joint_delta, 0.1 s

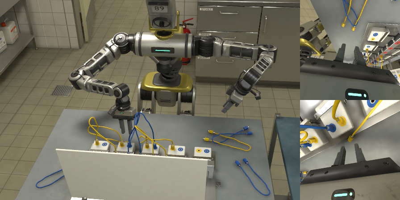R joints 59 44 -68 114 -119 88 79, 433 -141 70, 22 10 -97, -24 -96 -15, 28. L joints 93 79 -86 102 -60 90 104, 379 319 204, -9 -47 -88, 98 -18 0, 28. Torso joints 415. Base. Camera 1820 221 1240, -81 -14 -57, -15 99 -4

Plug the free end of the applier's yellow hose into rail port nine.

R476492520495472511658500 B500500500
